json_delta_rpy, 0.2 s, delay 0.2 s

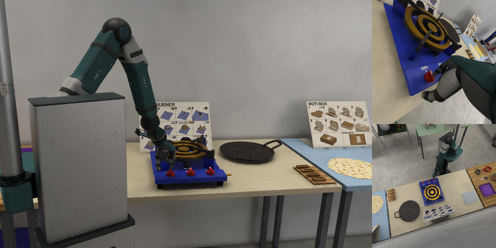R 139 -416 923, -2 11 -99, 15 -98 -11, 33, tips 15 14 124, 15 80 126, 7 43 74. Base. Camera -970 248 1464, 79 -55 -26, -56 -83 3

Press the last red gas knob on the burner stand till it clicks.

{"arm": {"position": {"x": 0.4, "y": 0.0, "z": -3.3}}}
